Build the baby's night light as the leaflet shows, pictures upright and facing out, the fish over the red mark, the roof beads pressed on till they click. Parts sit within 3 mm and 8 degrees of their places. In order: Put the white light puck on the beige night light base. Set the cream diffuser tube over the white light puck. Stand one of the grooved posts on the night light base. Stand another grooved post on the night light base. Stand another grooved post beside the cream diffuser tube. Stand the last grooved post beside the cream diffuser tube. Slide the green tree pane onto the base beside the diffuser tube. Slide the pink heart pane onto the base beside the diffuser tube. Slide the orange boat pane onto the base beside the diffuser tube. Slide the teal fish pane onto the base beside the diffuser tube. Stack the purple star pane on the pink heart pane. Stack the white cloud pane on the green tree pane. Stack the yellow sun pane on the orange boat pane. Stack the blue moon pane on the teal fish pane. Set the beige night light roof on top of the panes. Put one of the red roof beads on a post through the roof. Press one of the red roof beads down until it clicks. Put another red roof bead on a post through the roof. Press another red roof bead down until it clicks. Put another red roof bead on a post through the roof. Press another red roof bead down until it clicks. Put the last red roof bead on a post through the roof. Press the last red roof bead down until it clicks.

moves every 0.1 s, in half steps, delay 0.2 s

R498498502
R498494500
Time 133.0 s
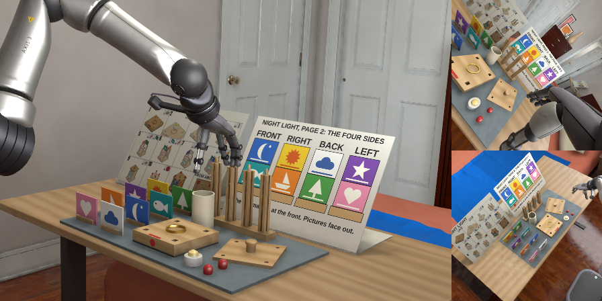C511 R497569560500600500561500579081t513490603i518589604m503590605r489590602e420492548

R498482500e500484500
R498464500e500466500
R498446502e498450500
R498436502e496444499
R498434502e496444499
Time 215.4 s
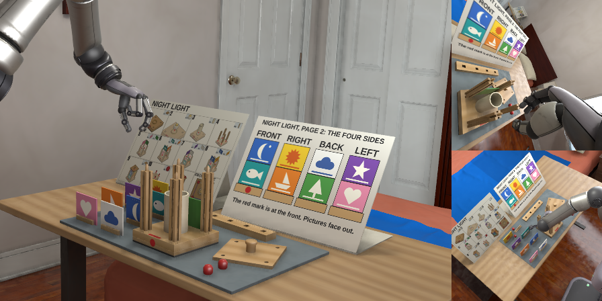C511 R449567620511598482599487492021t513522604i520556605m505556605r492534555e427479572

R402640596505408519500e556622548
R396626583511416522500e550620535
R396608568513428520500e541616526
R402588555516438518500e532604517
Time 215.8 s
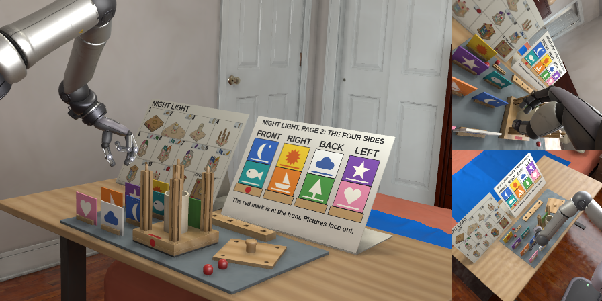C511 R435591637510599487590497542021t513522604i520556605m505556605r492534555e436498581

R413570543516450516500e525590509
R429552533514460514500e520574503
R447536521511472510500e514554500
R466520511507482505500
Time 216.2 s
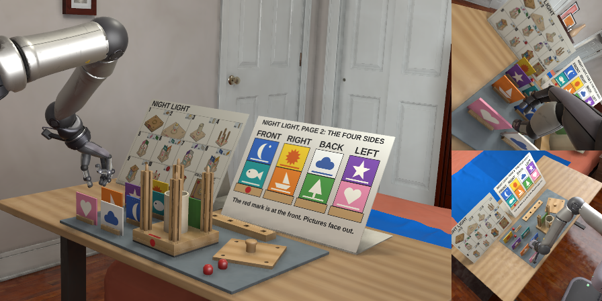C511 R421604645503600497573500568021t513522604i520556605m505556605r492534555e440514583

R483510506
hold
hold
R498498500
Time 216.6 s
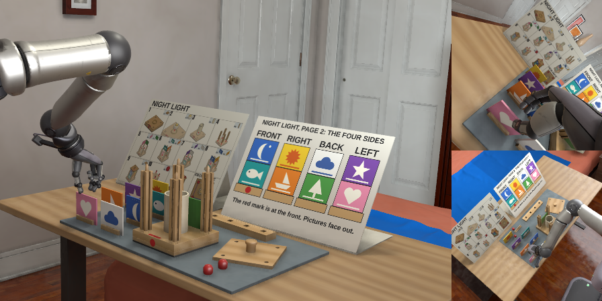C511 R417607646500600500568500573021t513522604i520556605m505556605r492534555e441518584

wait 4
R498498498
hold
hold
hold
R498508500t500505500i500496500m500496500
R498518500
R498526500500500502500i500496500m500496500
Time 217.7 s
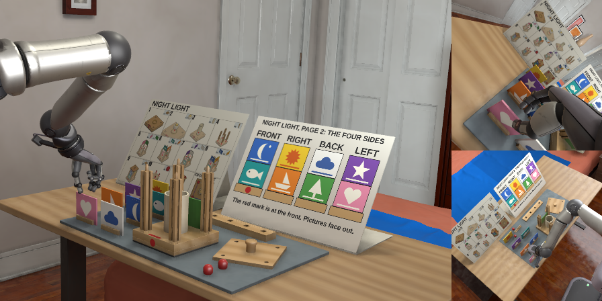C511 R416607646500600500568500573019t513523604i520555605m505555605r492534555e441518583

R498526500t500504500i500496500m500496500
R498518500t500504500i500496500m500496500
Rt500504500i500496500m500496500
Rt499504500i500496500m500495500
